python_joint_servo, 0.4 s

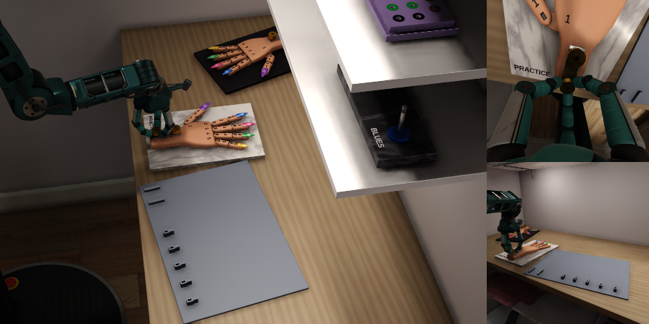R joints -19 7 79 35 -66 116, 414 177 65, -1 -1 -100, -26 -97 1, 20, tips 0 -19 152, 15 9 152, -16 9 152. Torso joints 828. Base. Camera 401 -1238 1389, 12 69 -72, 99 -16 0
arm.servo_j([-0.335, 0.127, 1.381, 0.611, -1.161, 2.018])
arm.gripper.move(0.020)
arm.move_thumb(0.000, -0.019, 0.152)
arm.move_index(0.015, 0.009, 0.152)
arm.move_middle(-0.016, 0.009, 0.152)
torso.move(0.828)
base.move(0.000, 0.000, 0.000)

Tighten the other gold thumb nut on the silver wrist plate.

arm.servo_j([-0.368, 0.077, 1.448, 0.500, -1.013, 2.296])
arm.gripper.move(0.005)
arm.move_thumb(0.000, -0.010, 0.148)
arm.move_index(0.003, 0.003, 0.146)
arm.move_middle(-0.004, 0.003, 0.147)
